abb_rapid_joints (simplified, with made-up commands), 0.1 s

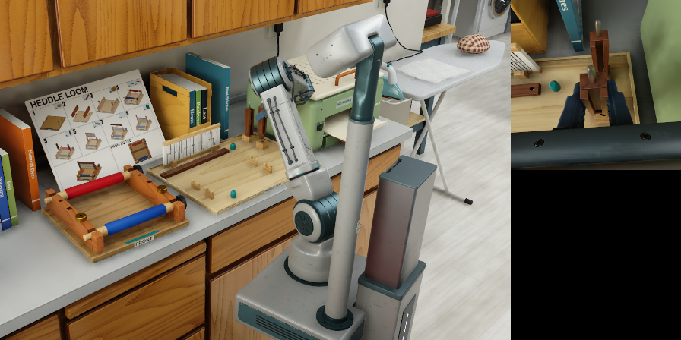R joints 17 38 -53 97 88 56 82, 528 -449 126, 71 -14 -69, -19 -98 0, 21. Torso joints 496. Base. Camera -546 1293 1017, 47 -75 -47, -83 -55 5
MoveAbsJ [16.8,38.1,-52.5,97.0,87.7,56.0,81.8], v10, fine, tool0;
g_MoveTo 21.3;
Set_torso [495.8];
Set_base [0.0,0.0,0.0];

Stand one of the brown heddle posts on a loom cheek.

MoveAbsJ [12.5,35.3,-53.7,97.2,84.3,57.5,83.1], v300, fine, tool0;
g_MoveTo 0.4;
Set_torso [496.7];
